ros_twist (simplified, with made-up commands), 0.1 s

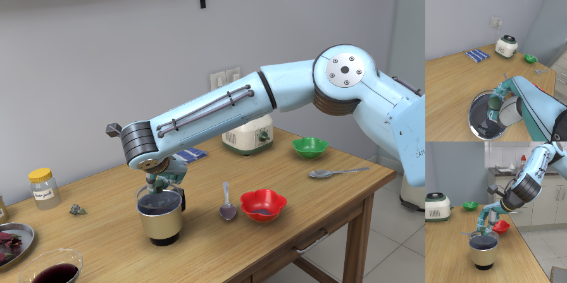R 690 563 917, 26 29 -92, 79 -61 2, 19, tips 15 28 124, 24 63 126, 7 60 124, -10 43 56, -22 42 51. Camera -73 461 1370, 91 -5 -41, -9 -99 -8

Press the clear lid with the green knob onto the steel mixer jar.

twist: {linear: {x: 0.001, y: 0.001, z: -0.020}, angular: {x: 0.00, y: 0.00, z: 0.00}}
gripper: {position: 0.004}
thumb: {thumb_x: 0.000, thumb_y: 0.000, thumb_z: 0.000}
index: {index_x: 0.000, index_y: 0.000, index_z: 0.000}
middle: {middle_x: 0.000, middle_y: 0.000, middle_z: 0.000}
ring: {ring_x: 0.000, ring_y: 0.000, ring_z: 0.000}
little: {little_x: 0.000, little_y: 0.000, little_z: 0.000}
